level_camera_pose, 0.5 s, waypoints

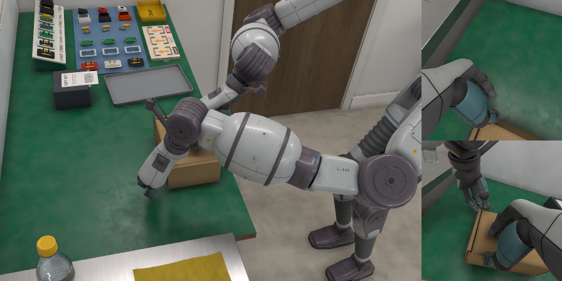R 44 830 891, 3 97 -26, -100 0 -9, 39, tips 22 30 152, 30 87 154, 6 92 153. L -92 871 810, -2 82 58, 47 -50 73, 27, tips 20 -33 153, 30 -81 155, 6 -81 155. Base. Camera 1731, 4 68 74, 100 -6 0
R511708473503597474400500491039t500500500i500500500m500500500 L477718453498582558547450573027t500500500i500500500m500500500 B500500500

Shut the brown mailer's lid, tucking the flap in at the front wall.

R510703475503597474400501491051t499492501i500507501m500501503 L476712451498582558547450573021t501494499i500504499m500502499
